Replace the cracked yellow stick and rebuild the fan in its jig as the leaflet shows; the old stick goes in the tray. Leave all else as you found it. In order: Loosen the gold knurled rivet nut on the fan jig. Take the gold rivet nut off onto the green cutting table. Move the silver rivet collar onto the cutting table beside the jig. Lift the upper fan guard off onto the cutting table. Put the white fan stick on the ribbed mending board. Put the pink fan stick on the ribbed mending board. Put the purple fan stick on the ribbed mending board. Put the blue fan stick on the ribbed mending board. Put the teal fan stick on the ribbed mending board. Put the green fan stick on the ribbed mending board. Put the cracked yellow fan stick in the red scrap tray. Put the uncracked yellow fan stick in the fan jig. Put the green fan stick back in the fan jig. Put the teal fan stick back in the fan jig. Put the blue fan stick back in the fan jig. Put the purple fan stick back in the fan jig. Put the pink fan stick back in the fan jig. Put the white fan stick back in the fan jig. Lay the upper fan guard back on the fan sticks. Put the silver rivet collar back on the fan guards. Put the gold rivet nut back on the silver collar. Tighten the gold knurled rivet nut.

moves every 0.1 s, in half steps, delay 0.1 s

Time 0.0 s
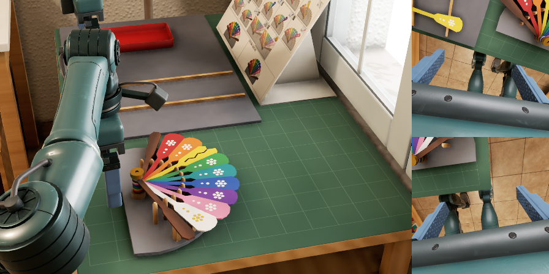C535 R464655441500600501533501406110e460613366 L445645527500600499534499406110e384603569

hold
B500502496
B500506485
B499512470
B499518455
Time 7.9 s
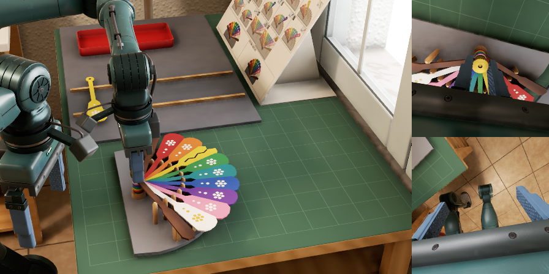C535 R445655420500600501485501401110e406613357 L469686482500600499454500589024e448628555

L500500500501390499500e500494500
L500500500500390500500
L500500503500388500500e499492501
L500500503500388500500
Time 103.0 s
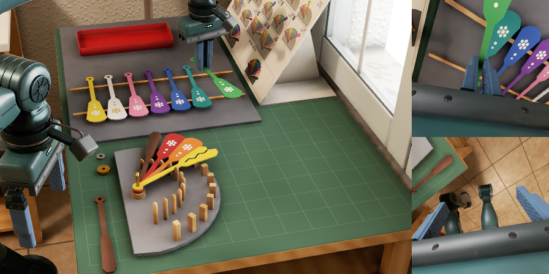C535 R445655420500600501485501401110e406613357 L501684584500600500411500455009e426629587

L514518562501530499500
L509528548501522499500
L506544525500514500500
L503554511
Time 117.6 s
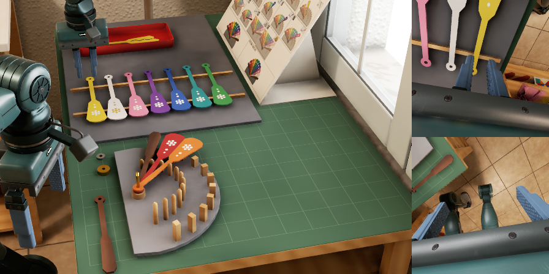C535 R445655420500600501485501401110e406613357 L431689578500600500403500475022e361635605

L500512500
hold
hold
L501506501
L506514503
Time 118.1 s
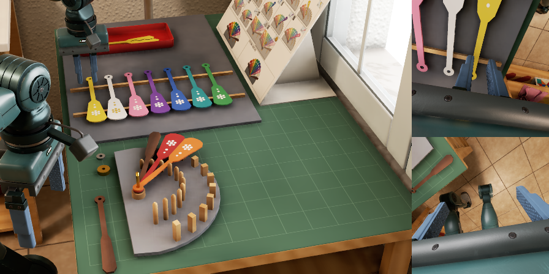C535 R445655420500600501485501401110e406613357 L432692578500600500403500475022e361635605

L507520504
L507522504
L506518503
L503512500
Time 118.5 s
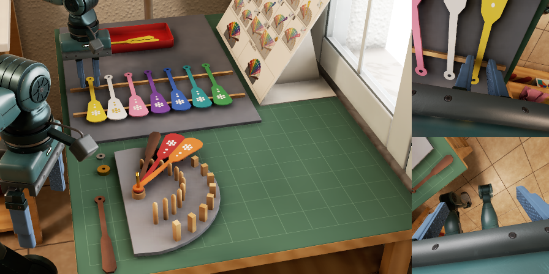C535 R445655420500600501485501401110e406613357 L433697579500600500403500475022e363634605

L500506500
hold
hold
L500502500500498500478
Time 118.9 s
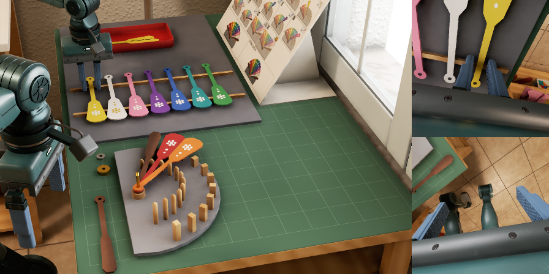C535 R445655420500600501485501401110e406613357 L433697579500600500403500475022e363634605

hold
hold
hold
hold
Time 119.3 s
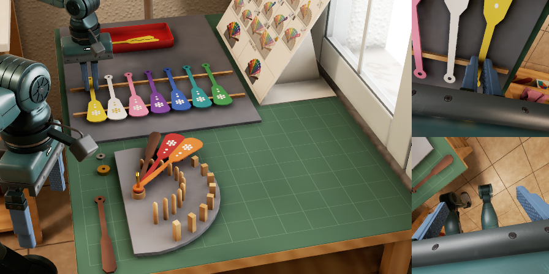C535 R445655420500600501485501401110e406613357 L433697579500600500403500475009e363634605

hold
L499498501
L500486500
L501470499
L506452491500496500500
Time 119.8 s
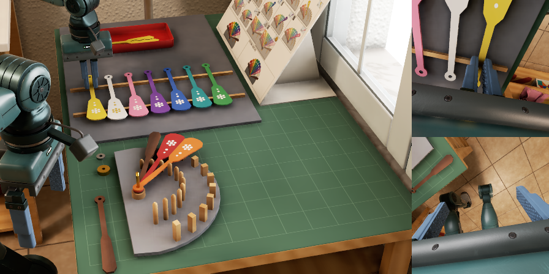C535 R445655420500600501485501401110e406613357 L433695579500600500403500475009e363634605

L508442483499488501500e518504501
L515458470500480503500e535504504
L522478457500472503500
L525488449499466501500
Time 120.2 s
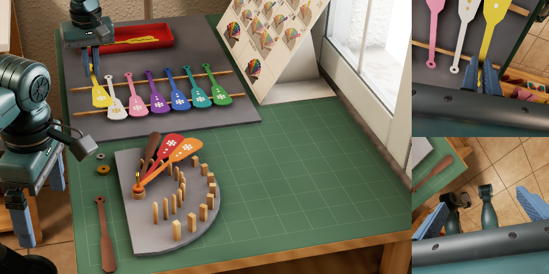C535 R445655420500600501485501401110e406613357 L436685572499600500408499461009e370634606

L527492445499464501500
L528492443497462503500
L528492443497462503500
L528492443497462503500
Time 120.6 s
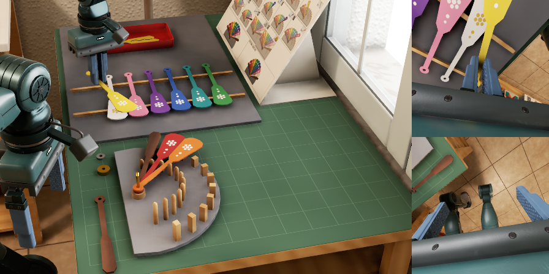C535 R445655420500600501485501401110e406613357 L442683560497600498423496437009e383632606

L528494443497464503500
L529494445497462500500
L529492442497462500500
L528490443497462500500
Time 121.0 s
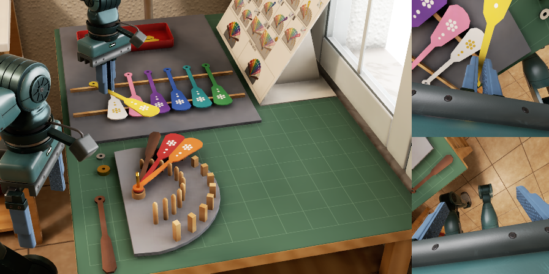C535 R445655420500600501485501401110e406613357 L449682548497600495444494418009e397630603

L528492443496462501500
L528494443496462501500
L528492443497462500500e552484476
L528492446497462500500
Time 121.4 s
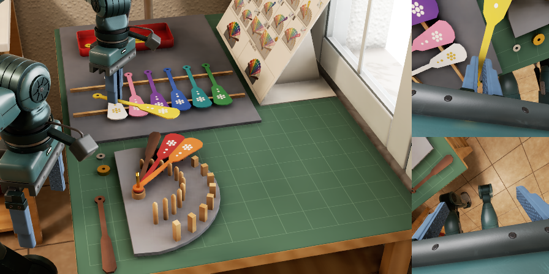C535 R445655420500600501485501401110e406613357 L455680535497600492469492405009e409627598

L528492443497462500500
L528494443497464500500
L528492443496464499500
L528492443496462499500
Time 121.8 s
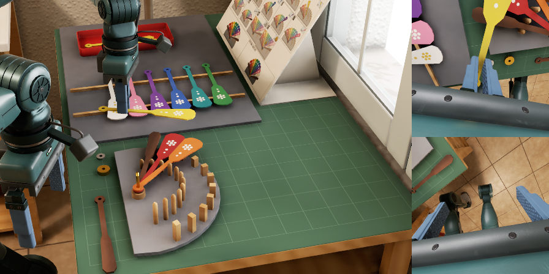C535 R445655420500600501485501401110e406613357 L461678523500599489497489401009e420625592

L528492443496462499500
L528492443496462499500
L528492443496462499500e539482460
L528492446496464499500e537484460
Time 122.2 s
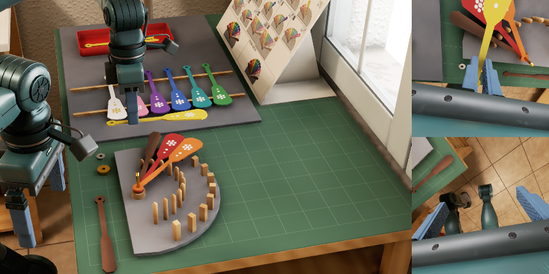C535 R445655420500600501485501401110e406613357 L467676510503599487526487404009e430623583

L529490445497464497500
L528494443497464497500
L527494445497464497500
L524494450497466497500
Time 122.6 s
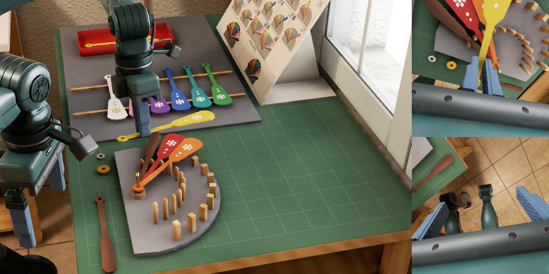C535 R445655420500600501485501401110e406613357 L473675498508599487551485415009e438621573

L522500457497470497500
L518520467499478499500
L511538477499486499500
L506540489499492499500e507510490
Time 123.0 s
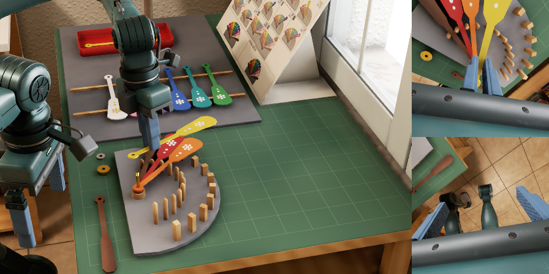C535 R445655420500600501485501401110e406613357 L477679490511599487565483426009e442622566

L501536496
L501520499
hold
hold
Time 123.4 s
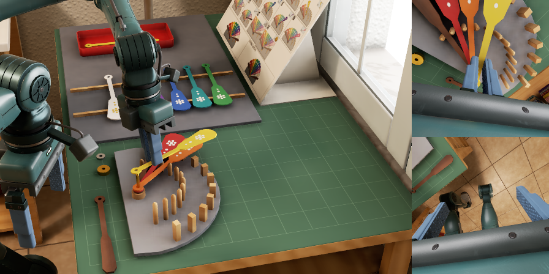C535 R445655420500600501485501401110e406613357 L477683489512598487566483427009e443623566

hold
L500504503
L500510503
L500512503
L500512503
L500514503
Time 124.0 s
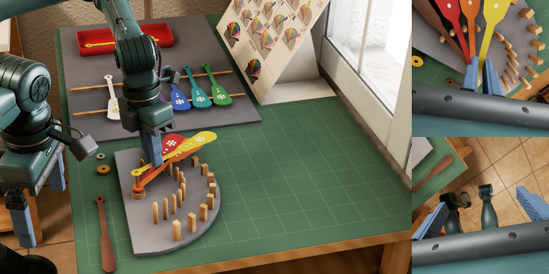C535 R445655420500600501485501401110e406613357 L477685490512598487566483427009e443624566

L500514500501500501500
L501516501506500506500
L501520501513500510500
L501522501516500513500
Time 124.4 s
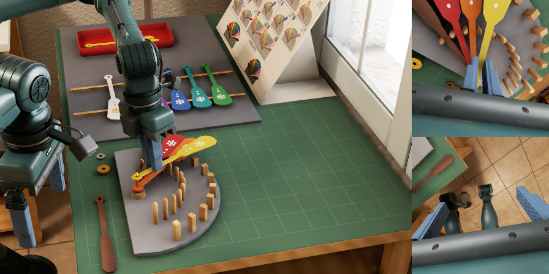C535 R445655420500600501485501401110e406613357 L477688490509599489567486427009e444625563

L500522500516500513500
L500518500511500508500
L500512500507500504500
L500506500503500503500
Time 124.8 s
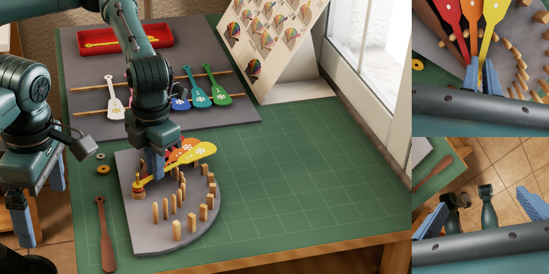C535 R445655420500600501485501401110e406613357 L478693490501600499567499426009e447626558

hold
hold
L500500500500500500513
hold
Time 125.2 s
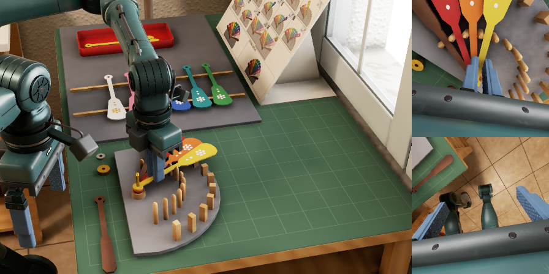C535 R445655420500600501485501401110e406613357 L478693490500600500567500426009e447627557

hold
hold
L500492500
L500478500
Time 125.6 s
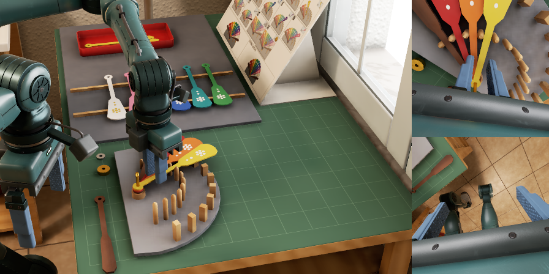C535 R445655420500600501485501401110e406613357 L478693490500600500567500426022e447626557

L501454501
L501428501e496462501
L501424507500504500500
L504438518500510500500
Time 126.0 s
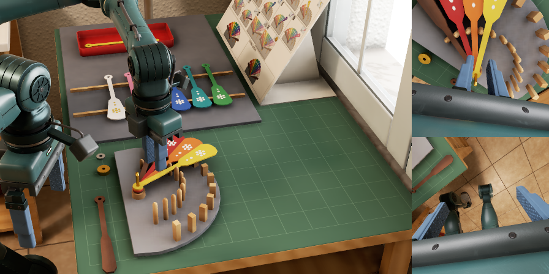C535 R445655420500600501485501401110e406613357 L478681490500600500567500426022e446620559

L509464534500518500500
L513486549500526500500
L514500559501534501500
L516506564501536501500
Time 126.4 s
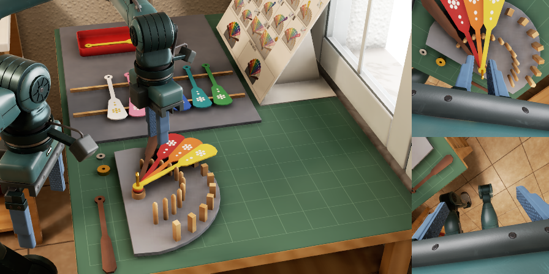C535 R445655420500600501485501401110e406613357 L480674499500600500554500416022e442619566

L516506566500536500500
L516506566500536500500
L515506565501536501500e476504535
L515506565501536501500e475502534
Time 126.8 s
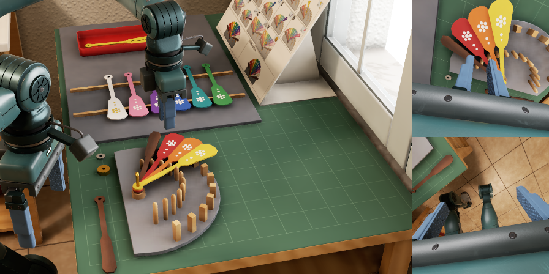C535 R445655420500600501485501401110e406613357 L483676513500600500529500404022e437621574

L516504564500536500500e476502530
L517504565500536500500
L516506566501536501500
L515506568501538501500
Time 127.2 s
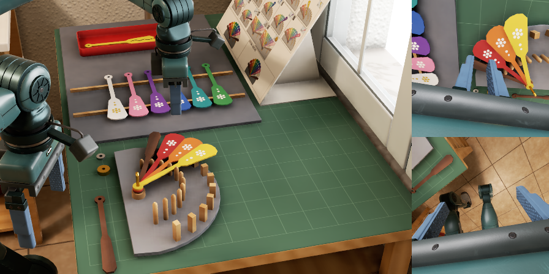C535 R445655420500600501485501401110e406613357 L486676525500600499505499400022e433622579

L516506566500538500500
L516506564500536500500
L516506566500536500500
L516504566500536500500
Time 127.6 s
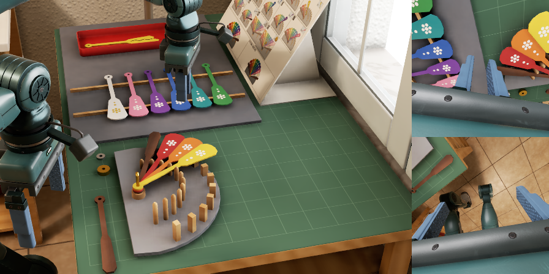C535 R445655420500600501485501401110e406613357 L490678542500600499474499404022e428625585

L515504565501536499500
L516506564503538500500e486498511
L516506564501536501500
L516504566500536500500
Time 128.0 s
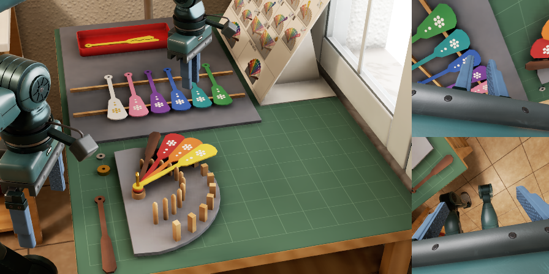C535 R445655420500600501485501401110e406613357 L494679556500600500448500415022e425625588

L516506566500536500500
L516506566500538500500
L516506566500538500500
L516504566501536501500
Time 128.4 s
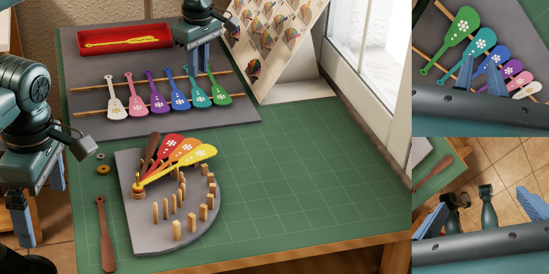C535 R445655420500600501485501401110e406613357 L497680569500600499429499430022e424626589

L516504564501536501500
L516504564501536499500
L516506566501536499500
L514506562500536500500e520498486
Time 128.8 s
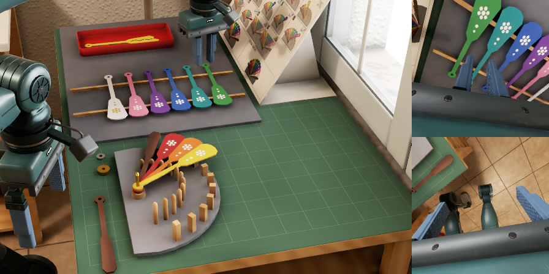C535 R445655420500600501485501401110e406613357 L500681584500600500412500452022e425627588

L514518551500530500500
L510534541501522499500
L504544524501514501500
L503540511
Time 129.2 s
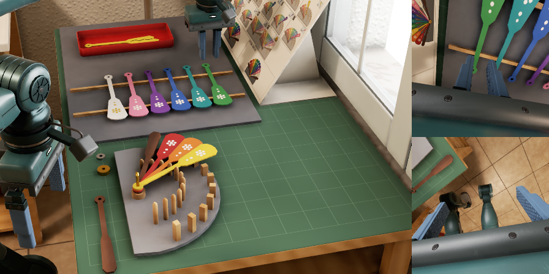C535 R445655420500600501485501401110e406613357 L503687596500600500404500473022e429630584

L501528501501502499500
hold
L499502501
hold
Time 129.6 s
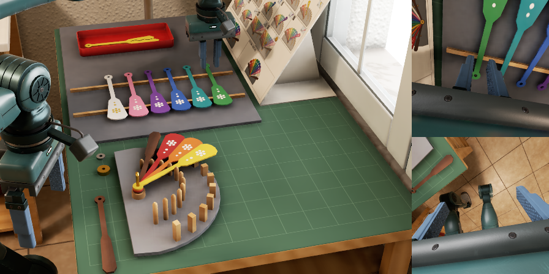C535 R445655420500600501485501401110e406613357 L503692596500600500403500475022e429631584

hold
L500514500
L501526499
L501528499
L500520497
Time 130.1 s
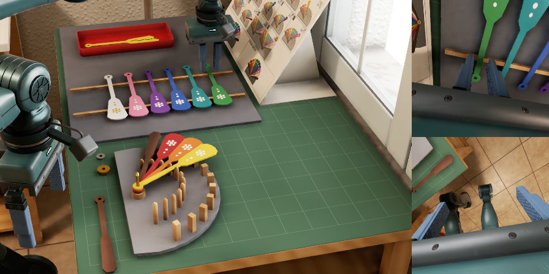C535 R445655420500600501485501401110e406613357 L504695596500600500403500475022e430633583

L499512499
L500504500
hold
hold
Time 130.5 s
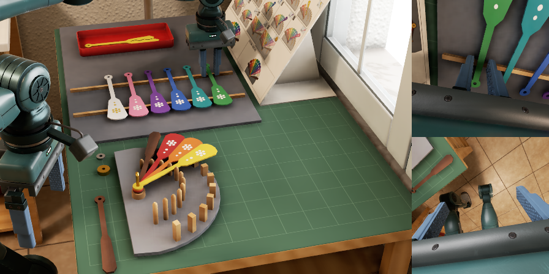C535 R445655420500600501485501401110e406613357 L504697596500600500403500475022e430634583

L499502501500500500478
hold
hold
hold
L501500501
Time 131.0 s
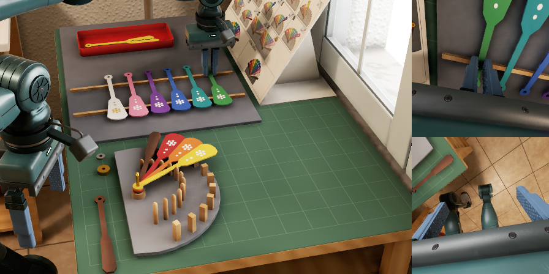C535 R445655420500600501485501401110e406613357 L503697596500600500403500475009e430634584

L501488501
L500472497500498500500
L497452489500494500500
L496442479499490501500
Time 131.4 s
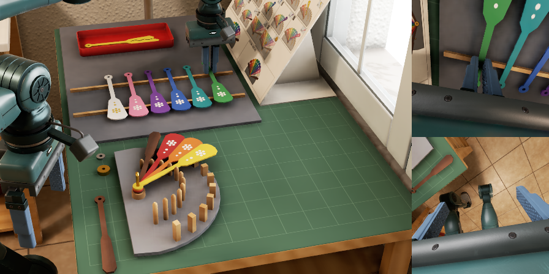C535 R445655420500600501485501401110e406613357 L503693596500600500404500474009e429631585

L493454462499482501500e496474507
L488476446500474503500
L484488434499468504500
L484492428497466503500
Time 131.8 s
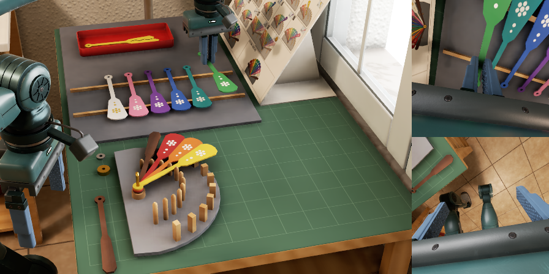C535 R445655420500600501485501401110e406613357 L501685586499600500409499459009e427628586

L484492425497466503500
L484492425497464503500
L483492424496464501500
L483492424496464501500e501492499
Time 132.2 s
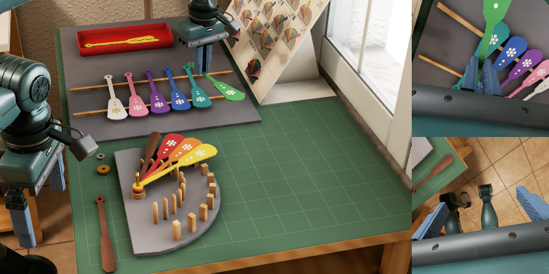C535 R445655420500600501485501401110e406613357 L498683570497600498423496436009e426627587

L483492427497464503500e504492496
L484490425497464503500e507492493
L484492425496464501500
L484492425496464501500
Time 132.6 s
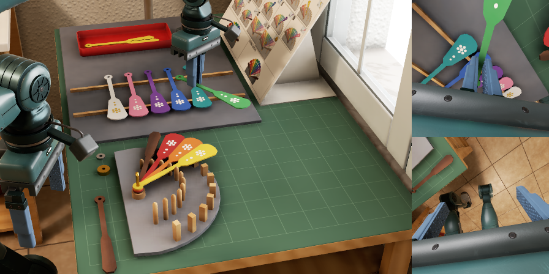C535 R445655420500600501485501401110e406613357 L494681554496600495443494418009e427626586

L483492424496464501500
L484492425496464501500
L484492428496464501500
L483492424496464501500e515492484
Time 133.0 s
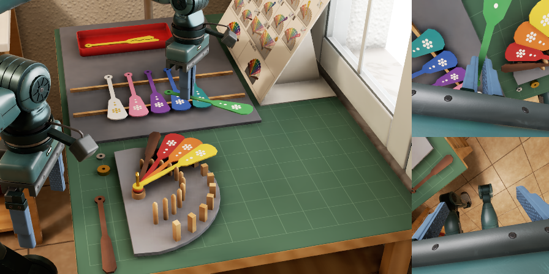C535 R445655420500600501485501401110e406613357 L490679537497600491468491406009e430625583

L483492424497464500500e513486484
L483490424496464499500
L484490428494464500500
L485490427494464500500
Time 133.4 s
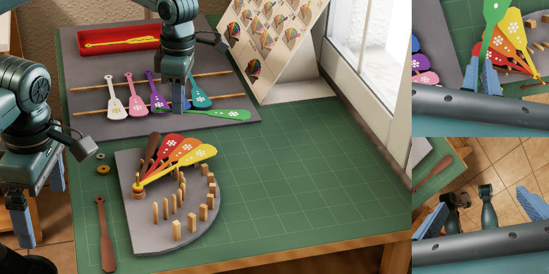C535 R445655420500600501485501401110e406613357 L486677520500599488494488401009e433623579

L484492425497464500500
L483492424497464500500
L483492424496464499500e521488470
L483492427496464499500e521486467
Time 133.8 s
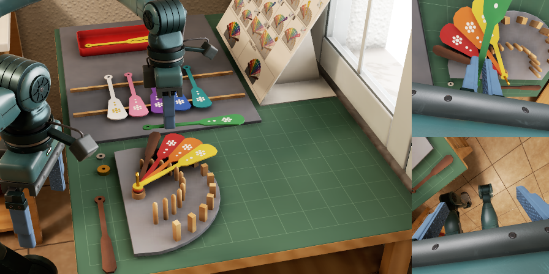C535 R445655420500600501485501401110e406613357 L483675504503599486521486403009e439621572

L485494435496468499500e520486466
L488502443496472499500
L491520458497480497500
L491538472499486499500
